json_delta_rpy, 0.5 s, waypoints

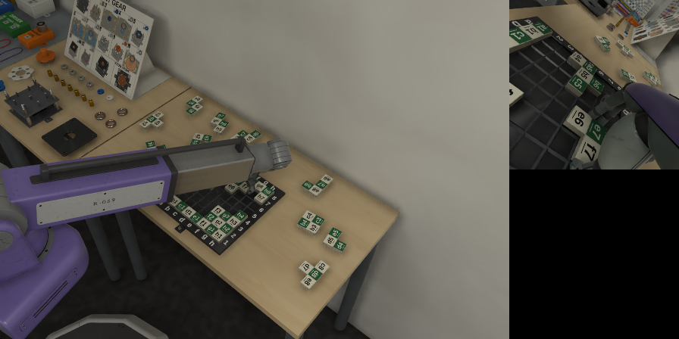R 611 -213 823, -1 2 -100, 20 98 2, 55, tips 16 12 122, 24 81 123, 7 81 123, -8 28 64, -17 31 57. Base. Camera -172 -684 1907, 59 32 -74, 50 -87 2

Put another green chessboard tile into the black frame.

{"arm": {"position": {"x": -0.3, "y": -0.9, "z": -1.6}, "grip": 0.60, "thumb": {"thumb_x": -0.2, "thumb_y": -1.0, "thumb_z": 0.0}, "index": {"index_x": 0.0, "index_y": 1.0, "index_z": 0.0}, "middle": {"middle_x": 0.0, "middle_y": 1.2, "middle_z": 0.1}, "ring": {"ring_x": -1.0, "ring_y": 0.0, "ring_z": 0.0}, "little": {"little_x": 0.5, "little_y": 0.1, "little_z": 0.6}}, "base": {"forward": 0.4, "left": 0.3, "turn_left": 0.0}}
